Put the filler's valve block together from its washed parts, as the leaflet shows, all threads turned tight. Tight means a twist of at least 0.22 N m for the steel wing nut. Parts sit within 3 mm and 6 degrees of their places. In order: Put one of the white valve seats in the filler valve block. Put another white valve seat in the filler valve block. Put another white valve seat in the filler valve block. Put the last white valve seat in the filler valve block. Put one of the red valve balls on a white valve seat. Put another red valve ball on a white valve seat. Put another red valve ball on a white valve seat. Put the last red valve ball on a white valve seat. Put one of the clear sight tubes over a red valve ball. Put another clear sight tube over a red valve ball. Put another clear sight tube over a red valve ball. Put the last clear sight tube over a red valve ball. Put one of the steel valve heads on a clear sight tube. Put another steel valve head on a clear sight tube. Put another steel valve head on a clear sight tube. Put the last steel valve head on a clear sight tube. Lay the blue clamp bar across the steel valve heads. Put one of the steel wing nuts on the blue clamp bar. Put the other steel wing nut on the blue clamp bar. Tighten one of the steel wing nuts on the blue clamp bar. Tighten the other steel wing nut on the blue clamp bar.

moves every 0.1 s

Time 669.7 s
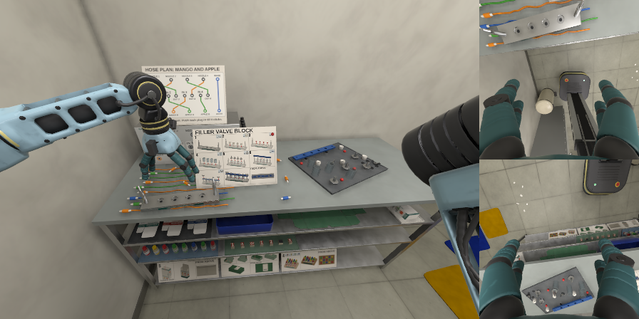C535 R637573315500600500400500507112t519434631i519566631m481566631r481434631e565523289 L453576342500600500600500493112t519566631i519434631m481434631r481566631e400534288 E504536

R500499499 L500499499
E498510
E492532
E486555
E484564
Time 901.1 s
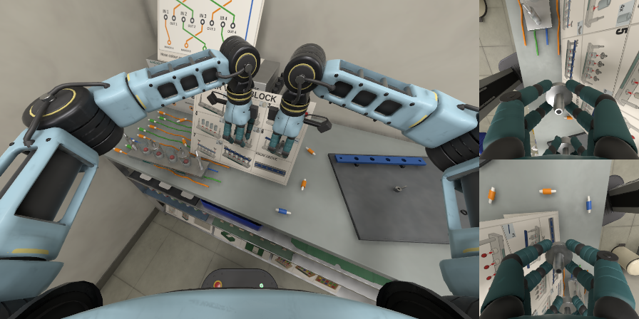C552 R532591332500600501457501410018t519483630i519517630m481517630r481483630e602549293 L502591343500600500543500590018t519517630i519482630m481483630r481517630e440546305 E500552

Ri504483493m504486495r504515494 Li502516494m502515494r502486495 B516562526
Ri504483493m504486495r504515494 Li502517494m502515494r502486495 B515558524
Ri504483493m504485494r504515494 Li502517494m502515494r502486495 B514553522
Ri504483493m504485494r504515494 Li502517494m502515494r502486495 B513548520
Ri504483493m504485494r504515494 Li502517493m502515494r502486494 B512543517
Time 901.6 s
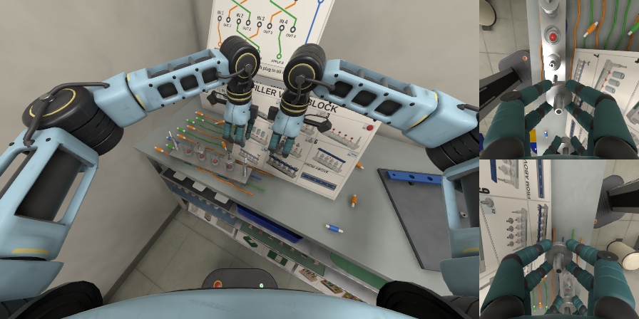C552 R532591332500600501457501410018t519483630i519517630m481517630r481483630e601549294 L502591343500600500543500590018t519517630i519482630m481483630r481517630e439546305 E500552

Ri504483493m504485494r504515494 Li502517493m502515494r502486494 B510536515
Ri504483493m504485494r504515494 Li502517493m502515494r502486494 B508529512
Ri504483493m504485494r504515494 Li502517493m502515494r502486494 B506522509
Ri504483493m504485494r504515494 Li502517493m502515494r502486495 B504514506
Ri504483493m504485494r504515494 Li502517493m502515494r502486495 B502506503
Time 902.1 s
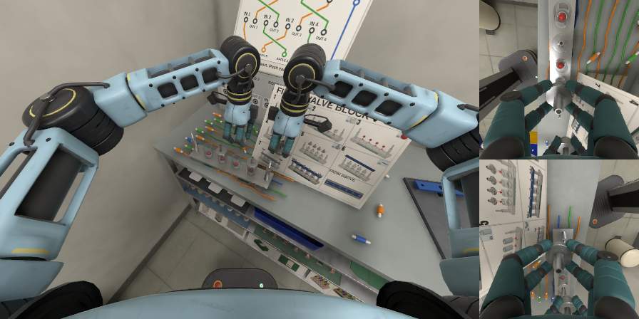C552 R532591332501600501457501410018t519483630i519517630m481517630r481483630e599549295 L502591343501600500543500590018t519517630i519482630m481483630r481517630e437546305 E500552

Ri504483493m504485494r504515494 Lt499491497i502517493m502515494r502486495
Ri504483493m504485494r504515494 Li502517493m502515494r502486494
Ri504483493m504485494r504515494 Li502517493m502515494r502486494
Ri504483493m504485494r504515494 Li502516493m502515494r502486494
Ri504483493m505485494r504516494 Li502516493m502515493r502486494
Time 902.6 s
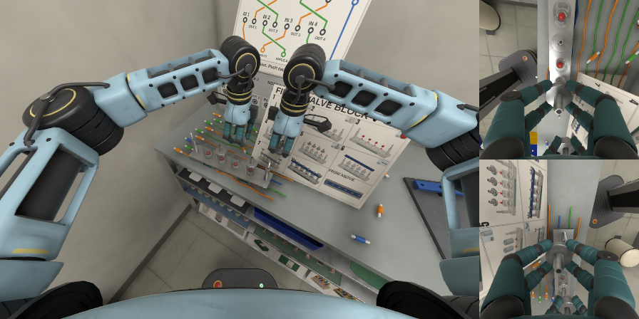C552 R532591333500600501457501410018t519483630i519517630m481517630r481483630e597549295 L501591343500600500543500590018t519517630i519483630m481483630r481517630e435546305 E500552

Ri504483493m505485494r505516494 Li502516493m502515493r502486494
Ri504483493m505485494r505516494 Li502516493m502515494r502486494
Ri504483493m505485494r505516494 Li502516493m502515494r502486494
Ri505483493m505485494r505516494 Li502516493m502515494r502485494
Ri505483493m505485494r505516493 Li502516493m502515494r502485494
Ri505483493m505485494r505516493 Li502516493m502515494r502485494
R498499499i505483493m505485494r505516493 L498499499i502516493m502515494r502485494
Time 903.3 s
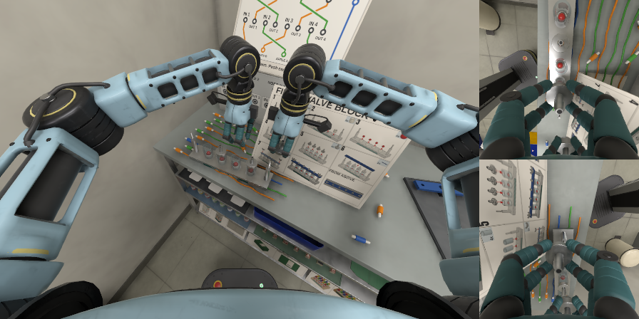C552 R532591333500600501457501410018t519483630i519517630m481517630r481483630e597549295 L501591343500600500543500590018t519517630i519483630m481483630r481517630e435546305 E500552

R489499503i505483493m505485494r505516494 L489499504i502516493m502514494r502485494
R475499508i505483493m505485494r505516494 L477499510i502516493m502514494r502485494
R458499514499500500500i505483493m505485494r505516494 L461499518i502516493m502515494r502485494
R444499518i505483493m505485494r505516494 L448499524500501500500i502516493m502515494r502485494
R438499520i505484493m505485494r505516493 L442499526i502516493m502515494r502485494
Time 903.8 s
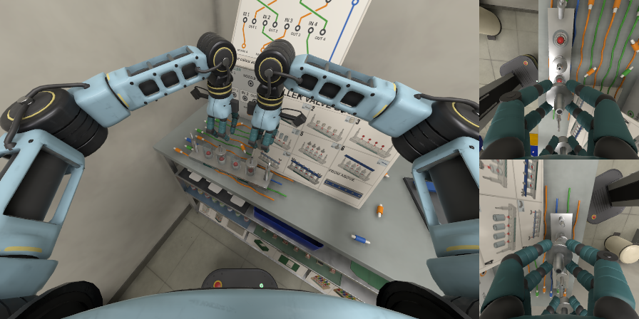C552 R516591338500600499457499410018t519483630i519517630m481517630r481483630e585549301 L487591350500600500544500590018t519517630i519483630m481483630r481517630e428546304 E500552

R439499519501501500500i505484493m505485494r505516493 L444499526i502516493m502514494r502485494
R450499515i505484493m505485494r505516493 L454499521i502516493m502514494r502485494
R464499511i505483493m505485494r505516494 L467499515i502516493m502514494r502485494
R480498506t499509497i505483493m505485494r505516494 L481499508i502516493m503515494r503485494
R491498502i505483493m505485494r505516494 Li503516493m503515494r503485494
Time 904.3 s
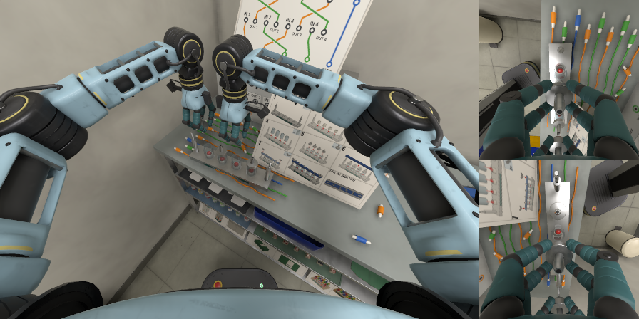C552 R498591344501600499456500410018t519483630i519517630m481517630r481483630e564547306 L470591358500600500544500590018t519517630i519483630m481483630r481517630e420547301 E500552

R498499500i505483493m505485494r505516493 Li503516493m503514494r503485494
Ri505484493m505485494r505516493 Li503516493m503514494r503485494
Ri505484493m505485494r505516493 Li503516493m503514494r503485494
Ri505483493m505485494r505516494 Li503516493m503514494r503485494
Ri505483493m505485494r505516494 Li503516493m503514494r503485494
Ri505483493m505485494r505516494 Li503516493m503514494r503485494
Ri505484493m505485494r505516493 Li503516493m503514494r503485494
Ri505484493m505485494r505516493 Li503516493m503514494r503485494
Ri505484493m505485494r505516493 Li503516493m503514494r503485494
Ri505483493m505485494r505516494 Li503516493m503514494r503485494
Ri505483493m505485494r505516494 Li503516493m503514494r503485494
Ri505484493m505485494r505516494 Li503516493m503514494r503485494
Ri505484493m505485494r505516493 Lt499490496i503516493m503514494r503485494
